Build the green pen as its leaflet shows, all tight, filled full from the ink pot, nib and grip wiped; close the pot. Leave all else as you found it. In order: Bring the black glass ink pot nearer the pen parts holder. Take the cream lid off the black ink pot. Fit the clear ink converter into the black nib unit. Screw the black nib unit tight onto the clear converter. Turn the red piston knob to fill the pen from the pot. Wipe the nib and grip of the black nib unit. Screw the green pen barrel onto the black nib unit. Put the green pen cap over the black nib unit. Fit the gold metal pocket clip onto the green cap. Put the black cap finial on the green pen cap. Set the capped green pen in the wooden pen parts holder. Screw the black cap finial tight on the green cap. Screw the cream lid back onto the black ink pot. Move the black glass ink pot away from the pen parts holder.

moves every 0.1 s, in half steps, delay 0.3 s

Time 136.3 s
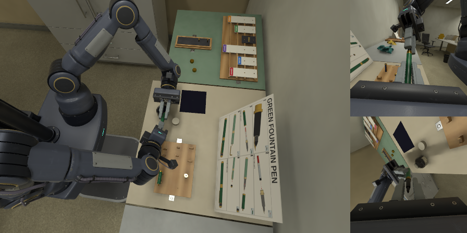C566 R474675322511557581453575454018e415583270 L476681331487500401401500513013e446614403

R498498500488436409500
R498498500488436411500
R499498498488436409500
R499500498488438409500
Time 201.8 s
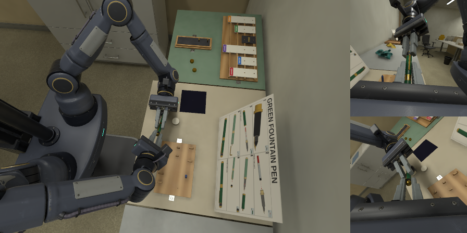C566 R473668311511557581567556451013e410582247 L474671317487500401401499513013e444606398

R498498500511560585500
R498500500508538553500
R498500500503516521500
hold
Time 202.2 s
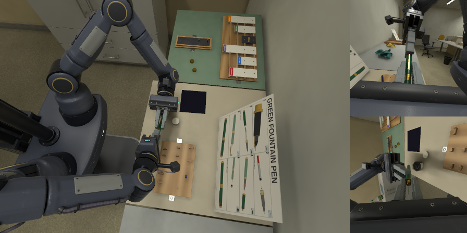C566 R473668311511557581493582443013e410581252 L474671317487500401401499513013e444606398

hold
R498498500500500500517
hold
hold
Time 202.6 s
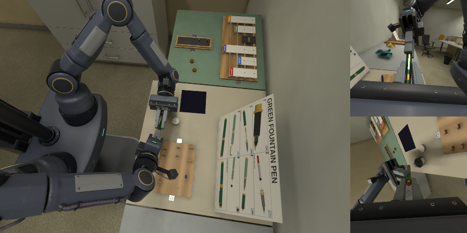C566 R473668311511557581465579449013e410580253 L474672317487500401401499513013e444606398

hold
R497498495
R495490485
R493480470
R489474458499496494500
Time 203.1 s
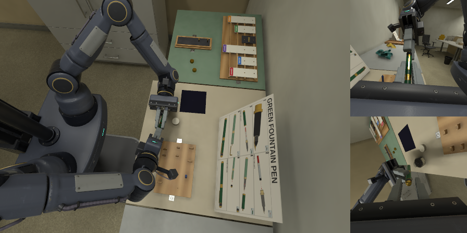C566 R473667311511557581465579449030e410580253 L474671317487500401401500513013e444606398

R487478452499492485540 L499500498
R477492439496480464540 L501512486507500497500
R468508427494468445540 L502526472513500497500
R461520421492462437540 L504542458519500496500
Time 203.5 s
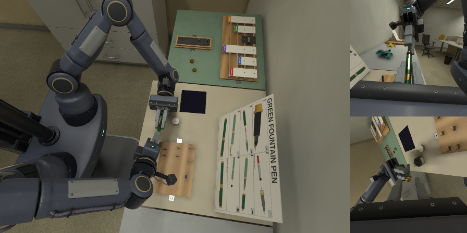C566 R472664305511557581468579448030e405579249 L474671317487500401401500513013e444606398

R459526421493462435540 L508554448525500498500
R458528424491464434540 L509558445528500496500
R458530424489464434528 L509558445530500497500
R458530426489464434500 L508558447530500497500
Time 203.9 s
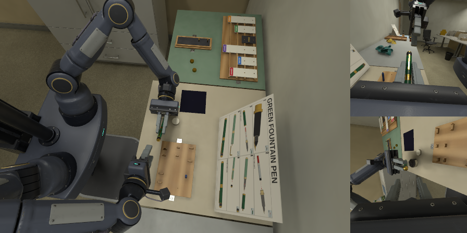C566 R466665292515556582505582443045e401578243 L474677312487508401401500513013e446607395

R458530426487464433500 L508560447528500494500
R458532424487464433500 L508562448528500494500
R459530429486464435500 L507560452528498496500
R463528432485468439500 L509564455528498496500
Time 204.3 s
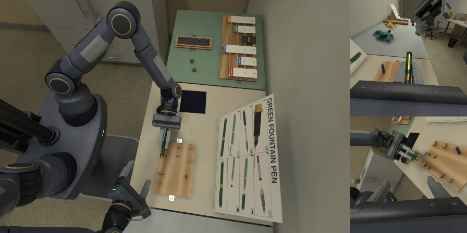C566 R458671276520553582555563446088e397580235 L477689301487528405401500514013e450608385

R467524441486472445500 L507566463528500496500
R472520452490478457500 L504566474523500497500
R481514469493484470500 L501560486515500497500
R489508485495490485500 L499550496509500498500
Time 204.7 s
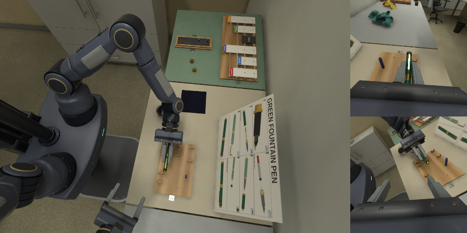C566 R450678260524551583588525459088e395582227 L479703290488546412401500513013e454611373

R495502497497496495500 L500536502502500499513
L500520502
hold
hold
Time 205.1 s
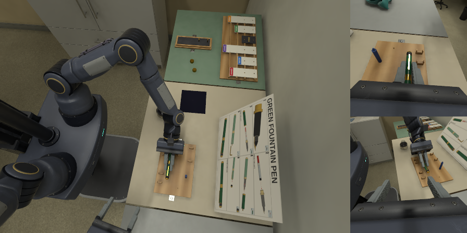C566 R446681253526550583595500470088e395585223 L480717286489558419401500514013e458617364

hold
L498498501
hold
hold
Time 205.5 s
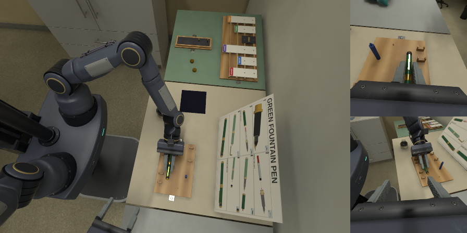C566 R446681253526550583595500470088e395585223 L480718286489557419401500514025e458618365

hold
hold
hold
R499498504
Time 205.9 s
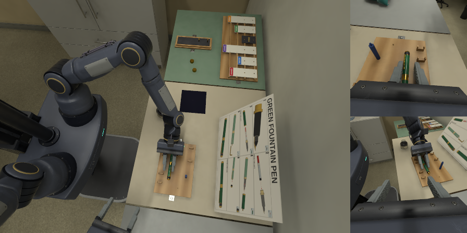C566 R446681253526550583595500470088e395585223 L480718286489557419401500514026e458618365

hold
hold
hold
hold
hold
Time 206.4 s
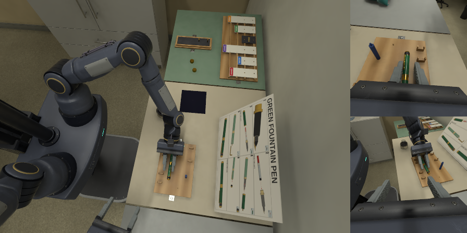C566 R446681253526550583595500470088e395585223 L480718286489557419401500514026e458618365

R502506525502500499500 L498476501e490478491
R509512551 L499452504503498503500e478456491
R515520575504500499500e537512507 L502442519514488511500e463432483
R518526590507500497500 L502446535528478523530e451422472
R520528599507500497500 L504458552534470531500e447426465
R521528602507500497500 L507472567537464533500
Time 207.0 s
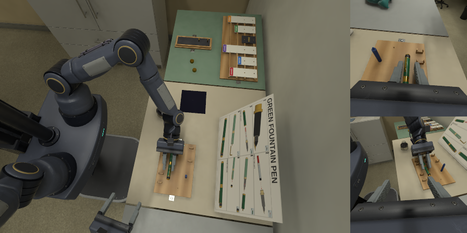C566 R447683258526549583595500470088e397585224 L480714286489558419401499513026e456613364

R521528602507500497500 L508484578540462532500
R520528601507500497500 L508488578539460528500
R520528601507500496500 L508492578540458524500
R521528603509500496500 L508494582540454522500
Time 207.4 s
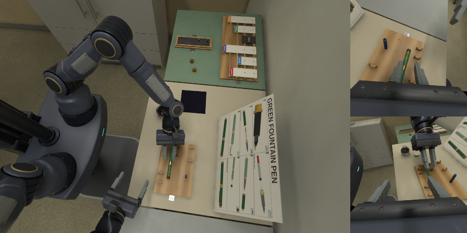C566 R451689278526544586596500471088e407590225 L481705296491573432403479490030e445598357

R523530602509500498500 L507496584541454520500
R523528602507500497500 L509496584539452517500
R521528602507500497500e566554542 L510498582538452515500
R521528602507500497500 L510500582537450511500
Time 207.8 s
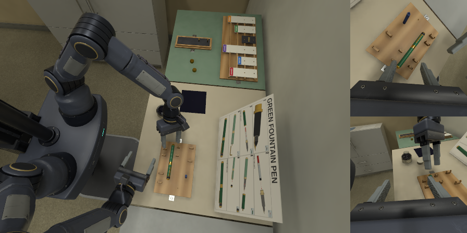C566 R457696302526538589596500471088e425602229 L483703315495589455419470450056e435590348

R522526591507500497500 L508504582536450506500
R520522581505500497500 L508510580536450504500
R518518564503500497500 L507522567533454501500
R514512546 L505534548527462500500
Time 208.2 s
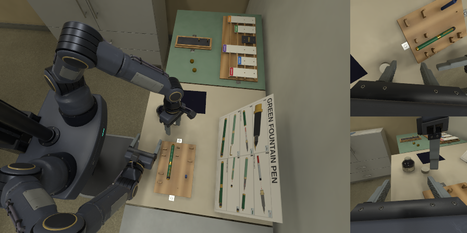C566 R461701320526534590596501472088e435611235 L485702330497597476441479422056e432590341

R507506522 L500540525515480499500
L498538510506492499500
L498524501
hold
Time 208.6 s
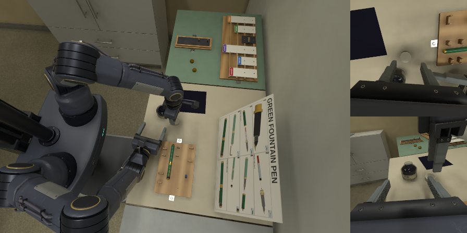C566 R464705334526531591596500472088e442619243 L487707344500600497471497404056e431595330

hold
hold
hold
L498510500
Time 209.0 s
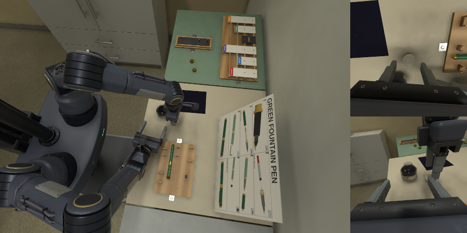C566 R465706335527531591596500472088e442619244 L487712345500600500474500403056e434598328

L498522500
L498534500
L498540500
L498536500
L498522500
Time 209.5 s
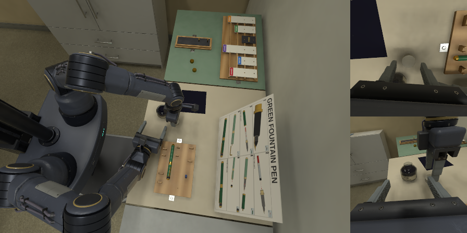C566 R465706335527531591596500472088e442619244 L487715345500600500474500403056e435599328

L498510501
hold
hold
L498498500500500500474
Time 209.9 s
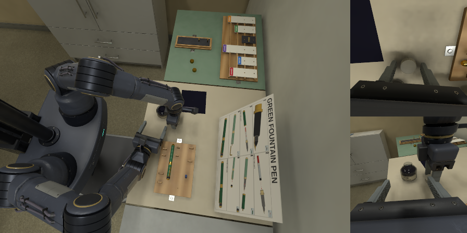C566 R465706335527531591596500472088e442619244 L487722345500600500474500403056e439604328

hold
hold
hold
hold
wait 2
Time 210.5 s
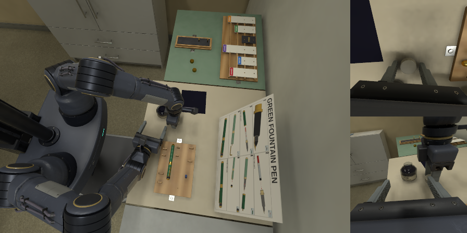C566 R465706335527531591596500472088e442619244 L487722345500600500474500403043e439604328

L500498500500500498493
L500498500500500498504
hold
hold
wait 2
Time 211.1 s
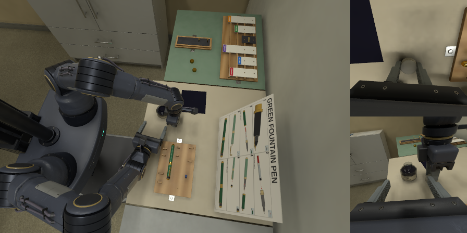C566 R465706335527531591596500472088e442619244 L487722345500600500474500403035e439604327

hold
R501506513500500500488 L498480501
R506516528 L498460501
R510524545 L498438501
R512528554 L495426503
R515528559 L483424512
R515524559 L468436523
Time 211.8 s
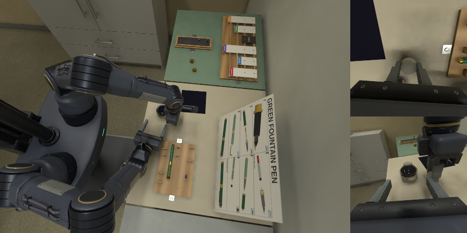C566 R466709340526531591596500472076e445623248 L487715345501600500474500403035e435599328

R515520557 L453456536
R513516550 L440480546
R509512539 L442502544
R508508529 L450514538
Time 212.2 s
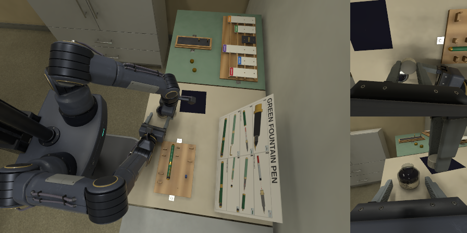C566 R470714353526531591596500472076e449630258 L481702349501600500474500403035e426590331

R503504515 L470522524
L488526509
R498498500 L496518501
hold
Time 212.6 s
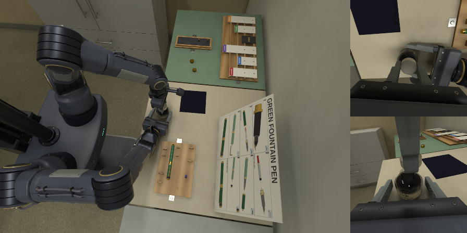C566 R472716359526531591596500472076e450633262 L472703357501600500474500403035e424586336

hold
R498498500500500500479
hold
hold
hold
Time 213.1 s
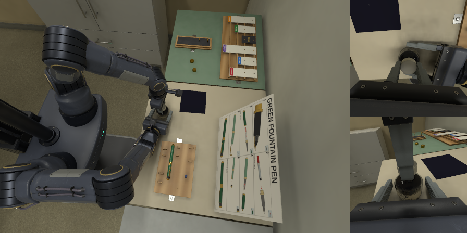C566 R472716359526531591596500472076e450633263 L471707357500600500474500403035e426587336

hold
hold
hold
R498498500500500500492
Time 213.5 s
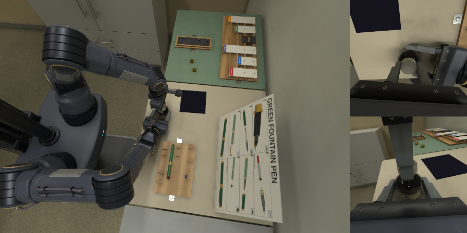C566 R472716359526531591596500472061e450633263 L471706357500600500474500403035e426587336

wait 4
R499498498
hold
hold
hold
L498500500
L496502499
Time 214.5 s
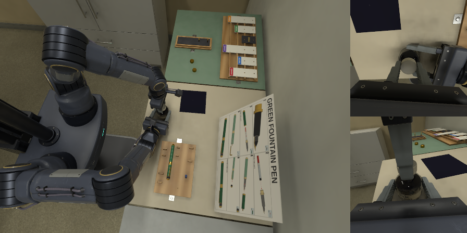C566 R472716359526531591596500472061e450633262 L471706357500600500474500403035e426587336

L496506499
L496510499
L498510500
L498510500
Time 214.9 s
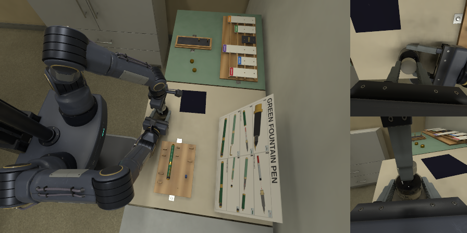C566 R472716359526531591596500472061e450633262 L471707357500600500474500403035e426587336

L498506500
hold
hold
L498502501500544500500
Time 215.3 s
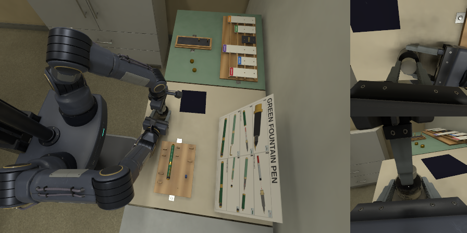C566 R472716359526531591596500472061e450633262 L471709357500600500474500403035e427588336

L498502501500588498500
L498502501500606498500
L498502501500610500500
L498502501500610500500
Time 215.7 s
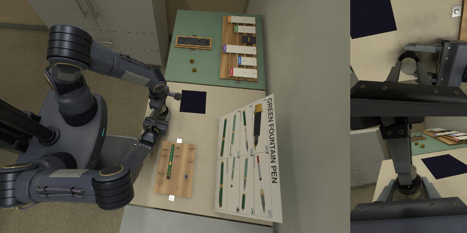C566 R472716359526531591596500472061e450633262 L471709357500600500455500410035e428588338

L498502501500608498500
L498502500500610498500
L498502500500610500500
L498502500500608500500
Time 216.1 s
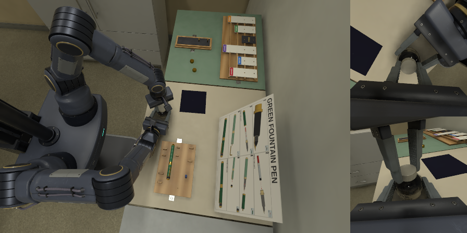C566 R472716359526531591596500472061e450633262 L471709357500600500405500467035e429585348

L498502501500608500500
L496502501500608498500
L496502501500608498500
L496502501502608500500
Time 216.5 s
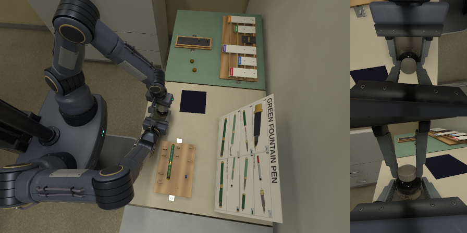C566 R472716359526531591596500472061e450633262 L471709357500600500410500544035e430584358

L496502501502608500500
L496502501500610500500
L496502501500608500500
L496502501502610500500
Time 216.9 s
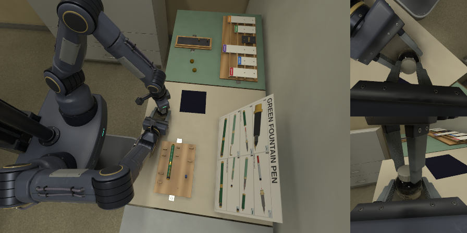C566 R472716359526531591596500472061e450633262 L471709357501600500467500595035e430584366

L496502501502610500500
L496502501502610500500
L496502501500608500500
L496502501500610500500
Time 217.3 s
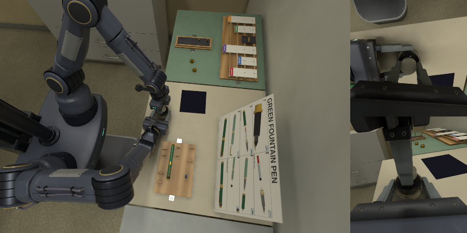C566 R472716359526531591596500472061e450633262 L471710357500600500544500590035e431585374

L497502503502608499500
L497502503502610499500
R499498498 L498502501502610500500
L498502501502610500500
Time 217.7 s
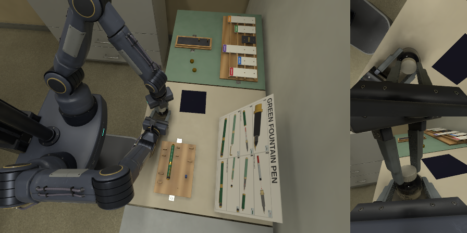C566 R472716359526531591596500472061e450633262 L471710357500600500594500534035e432587382

L498502501500608498500
L498502501500608498500
L498502501502610499500
L498502501502610500500
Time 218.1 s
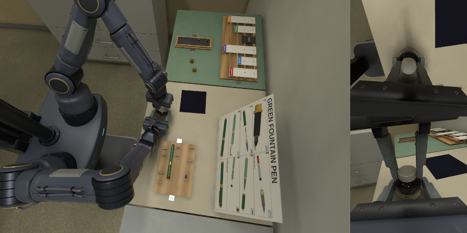C566 R472716359526531591596500472061e450633262 L471710357500600500590500457035e433590388

L498502501500608500500
L498502501500608498500
L498502501500610498500
L498502501500610500500
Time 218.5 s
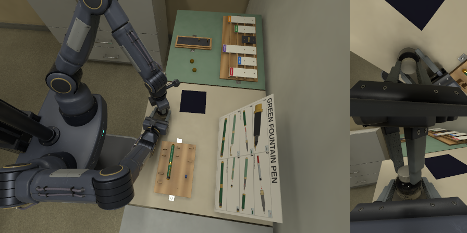C566 R472716359526531591596500472061e450633262 L471710357500600500534500406035e433593394

L498502501502602500500
L498502500500566498500
L498502500500528498500
hold
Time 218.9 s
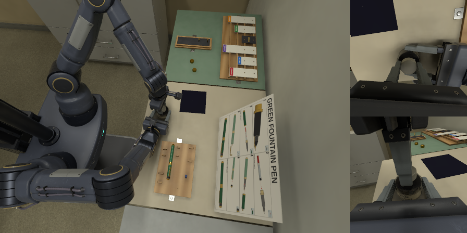C566 R472716359526531591596500472061e450633262 L471710357500600500459500409035e434597400

hold
L498502500500500500510
L498502500500500500509
hold
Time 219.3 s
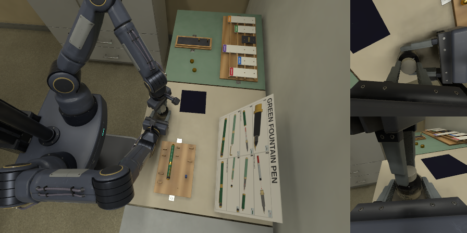C566 R472716359527531591596500472061e450633262 L471710357500600500441500419035e434598401

hold
L498500500
hold
L498498500500494500500
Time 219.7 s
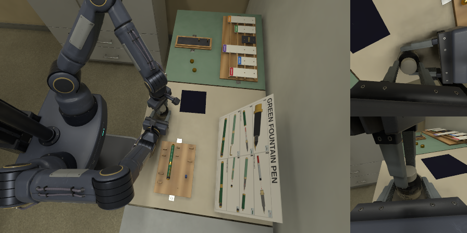C566 R472716359526531591596500472061e450633262 L471710357500600500441500419045e434598401

L498498500500462500500
L498498500500428500500
L499498498500412498500
L499498498500410498500
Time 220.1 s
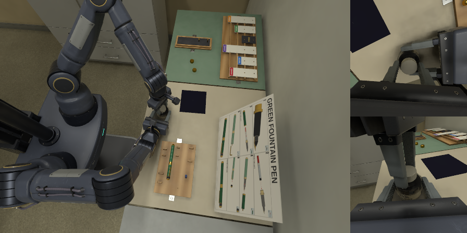C566 R472716359526531591596500472061e450633262 L471710357500600500445500417044e434598401

L499498498500408500500
L498498500500408500500
L498498500500408500500
L496498499500408500500
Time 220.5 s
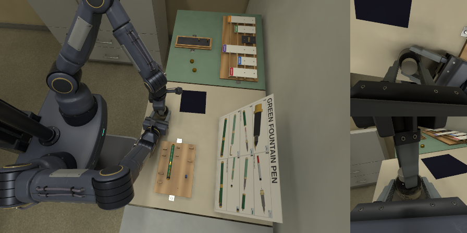C566 R472716359526531591596500472061e450633262 L471710357500600500514500401044e434595396

L498498500500408500500
L499498498500414500500
L499498498500444500500
L498498500500480500500
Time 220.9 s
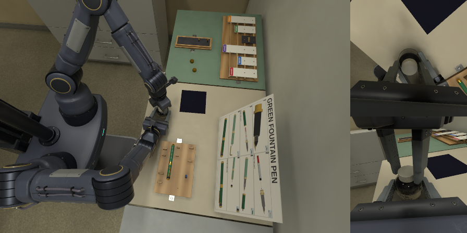C566 R472716359526531591596500472061e450633262 L471710357500600500572500430044e433592391

hold
L498498500500500500485
hold
hold
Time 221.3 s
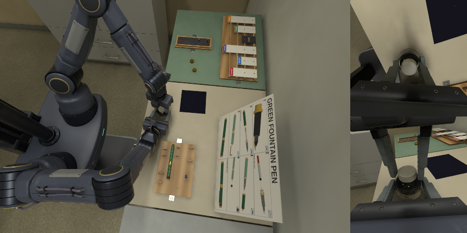C566 R472716359526531591596500472061e450633262 L471710357500600500587500451044e433591389

hold
hold
hold
L496500499500508500500
L496500499500540500493
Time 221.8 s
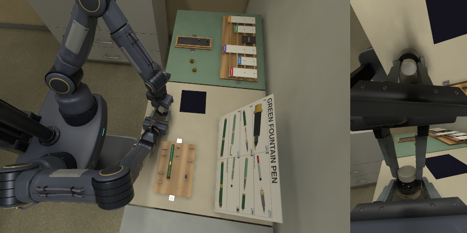C566 R472716359526531591596500472061e450633262 L471710357500600500587500451036e433591389

L496500499500572500504
L496500499500590500500
L496500499500594500500
L496500499500598500500
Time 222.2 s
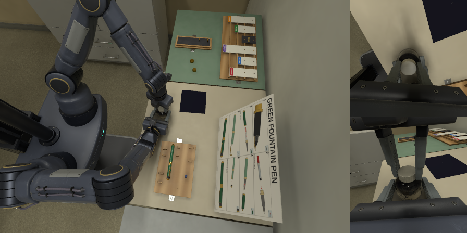C566 R472716359526531591596500472061e450633262 L471710357500600500576500435035e433592391

L496500501502594500500
L496500501502598500500
L496500501500592500500
R499498498500498500500 L496500501500562500500
